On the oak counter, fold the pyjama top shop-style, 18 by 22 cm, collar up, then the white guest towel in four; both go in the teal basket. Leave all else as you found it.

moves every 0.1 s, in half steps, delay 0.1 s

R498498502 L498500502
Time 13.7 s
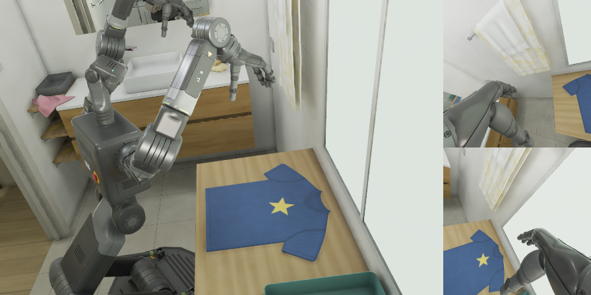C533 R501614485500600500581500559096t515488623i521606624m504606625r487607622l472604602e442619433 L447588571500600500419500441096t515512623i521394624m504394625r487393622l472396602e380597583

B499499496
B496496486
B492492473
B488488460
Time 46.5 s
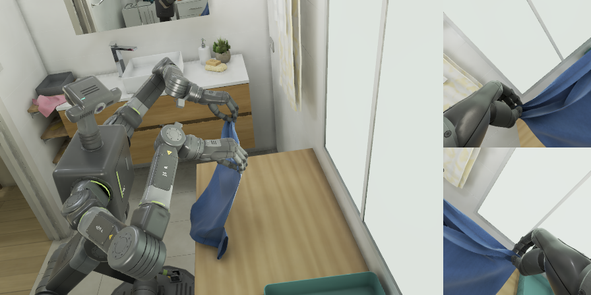C533 R489664462536593507591463517000t517544622i521560626m504559626r488552622l472554609e431652380 L486663532537593497408537509000t517452621i521440625m503446623r488446622l472445609e420641611

hold
hold
hold
hold
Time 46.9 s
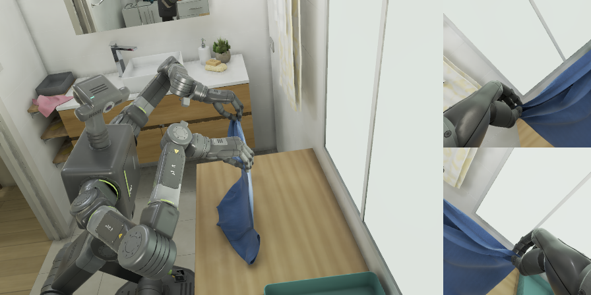C533 R489662462537592508591462517000t517544622i521560626m504559626r488552622l472554609e435651380 L486662532538592496408539509000t517452621i521440625m503446623r488446622l472445609e425641611

hold
hold
hold
hold
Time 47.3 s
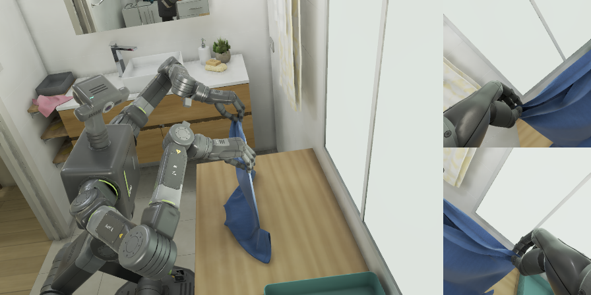C533 R491663462536593507591463517000t517544622i521560626m504559626r488552622l472554609e435652380 L489663532537593497408538509000t517452621i521440625m503446623r488446622l472445609e425641611

hold
hold
hold
hold
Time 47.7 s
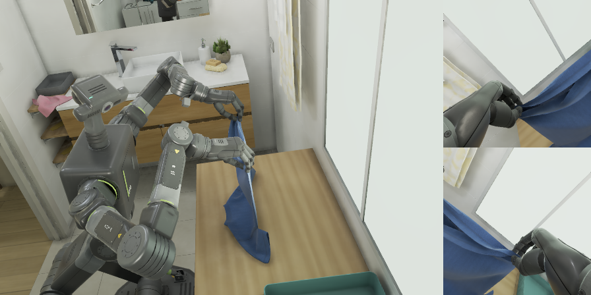C533 R491663462537593507591462517000t517544622i521560626m504559626r488552622l472554609e435652380 L488663532538593496408538509000t517452621i521440625m503446623r488446622l472445609e425641611

hold
hold
hold
hold
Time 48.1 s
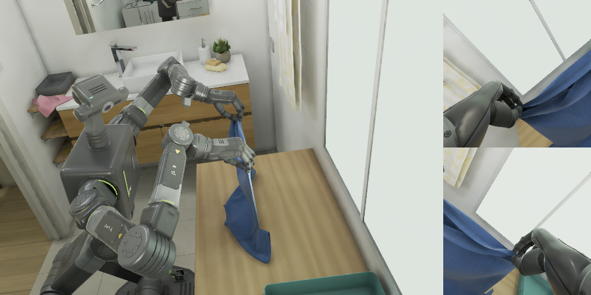C533 R491663462537593507591463517000t517544622i521560626m504559626r488552622l472554609e435652380 L488663532538593497408538509000t517452621i521440625m503446623r488446622l472445609e425641611

hold
R508508501 L508508501
R518516503500502502500 L518516501500498502500
R526522502498502504500 L526524502500498504500
R528524502 L528524502500498504500
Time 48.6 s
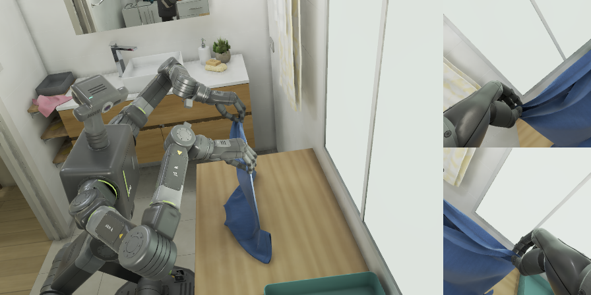C533 R493665463536593507591463517000t517544622i521560626m504559626r488552622l472554609e436653381 L490665532537593497408537508000t517452621i521440625m503446623r488446622l472445609e426642611

R530528502498502502500 L528526502500498502500
R530528502500504502500 L530528502500498502500
R532530501500504504500 L532532501500498504500
R536534503498502504500 L536534503500498504500
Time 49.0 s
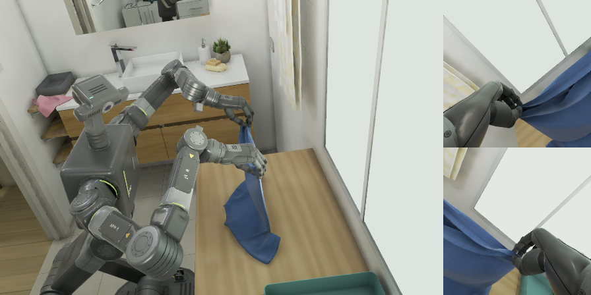C533 R499671463534594506593465516000t517544622i521560626m504559626r488552622l472554609e439655382 L496671532535594497407535507000t517452621i521440625m503446623r488446622l472445609e429645609

R538536503498502504500 L536534503500498504500
R540536503498502504500 L538536503500498506500e515510491
R540538503500502504500e513512513 L540538503500498506500
R540538503500502504500 L540538503500498504500
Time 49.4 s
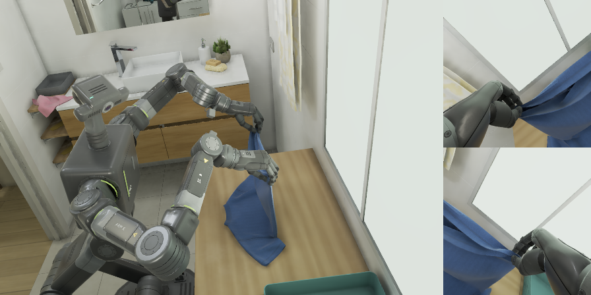C533 R508679463530595504594469514000t517544622i521560626m504559626r488552622l472554609e442659385 L505679533531595498405531506000t517452621i521440625m503446623r488446622l472445609e433648607

R540538503498502506500 L540540501500498504500
R540544503498502506500 L540544503500498506500
R542544503498502506500 L543544505500498506500
R542544503498500506500 L542542503498500506500
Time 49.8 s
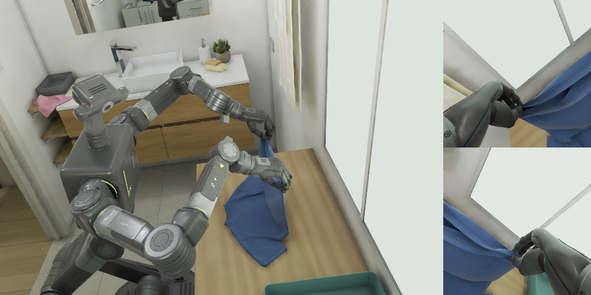C533 R517688464526596504596474513000t517544622i521560626m504559626r488552622l472554609e445662389 L513688533527596499404527505000t517452621i521440625m503446623r488446622l472445609e437651604

R542542503500500506500 L542544503500500506500
R542546503500500506500l500499500 L542546501501500508500
R542546501498500506500 L542546503501500508500
R540546503499500508500e516512525 L540546503499500508500
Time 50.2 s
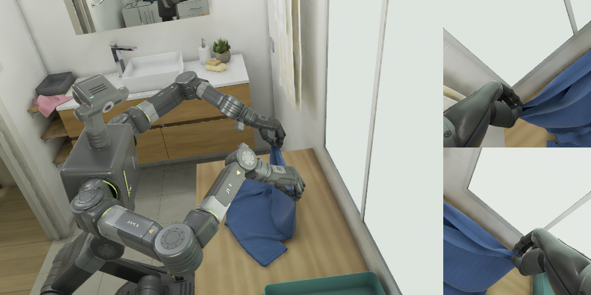C533 R526697464521598503597479513000t516544622i521560626m504559626r488552622l472554609e449666393 L523697534521598499402521504000t517452621i521440625m503446623r488446622l472445609e442655600

R540546503499500508500 L540546503500500506500e522518474
R540544503498502506500 L540544503500500506500e524516470
R536544503498500506500 L538544501501500508500e523518468
R536542501499500508500 L536544503501498508500
